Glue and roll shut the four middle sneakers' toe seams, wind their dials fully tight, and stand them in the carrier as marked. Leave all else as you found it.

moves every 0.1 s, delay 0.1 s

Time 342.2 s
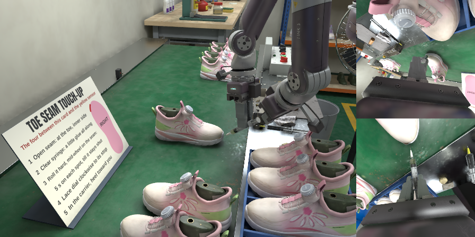C527 R548605449509598480568508573016e579492477 L561595441490575566412524460000e564482402

R498500504 L501500507
R498500504 L500500506
R498500504 L499500504
L499499502
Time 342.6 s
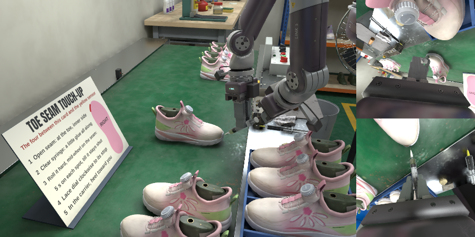C527 R547606450510598480568508573016e579493477 L561595443490575566412524460000e564483404

R500499502
hold
hold
L500500502
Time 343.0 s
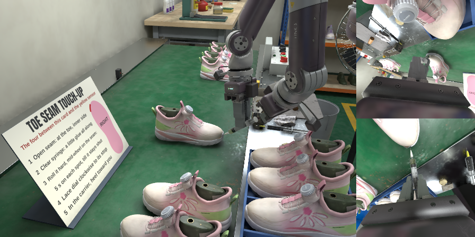C527 R547606450510597480568508573016e578493478 L560595443490575566412524460000e564482404

L500501502
L500501502
L499501502
L499501503
